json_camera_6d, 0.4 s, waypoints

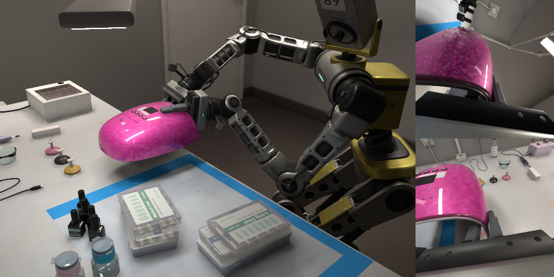R -163 -73 1211, -73 67 -17, -58 -45 68, 18. L -119 -65 1076, -89 15 -44, 11 -85 -51, 19. Camera 576, 0 -90 -44
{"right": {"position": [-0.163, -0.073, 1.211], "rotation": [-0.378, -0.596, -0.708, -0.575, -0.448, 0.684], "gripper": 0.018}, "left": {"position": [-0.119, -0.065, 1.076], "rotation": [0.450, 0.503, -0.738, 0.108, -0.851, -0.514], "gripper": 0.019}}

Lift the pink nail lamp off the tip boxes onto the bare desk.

{"right": {"position": [-0.197, -0.067, 1.291], "rotation": [-0.437, -0.626, -0.646, -0.448, -0.471, 0.760], "gripper": 0.000}, "left": {"position": [-0.176, -0.058, 1.150], "rotation": [0.289, 0.540, -0.791, 0.117, -0.840, -0.530], "gripper": 0.000}}
